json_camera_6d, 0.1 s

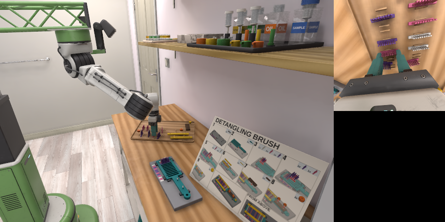R -78 136 1212, 4 92 39, 13 -39 91, 38. Base. Camera 620, -4 -92 -38
{"arm": {"position": [-0.078, 0.136, 1.212], "rotation": [-0.991, -0.015, 0.135, 0.131, -0.388, 0.913], "gripper": 0.038}, "base": [0.000, 0.000, 0.000]}

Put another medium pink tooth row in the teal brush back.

{"arm": {"position": [-0.078, 0.135, 1.212], "rotation": [-0.991, -0.015, 0.135, 0.131, -0.384, 0.914], "gripper": 0.033}, "base": [0.000, 0.000, 0.000]}
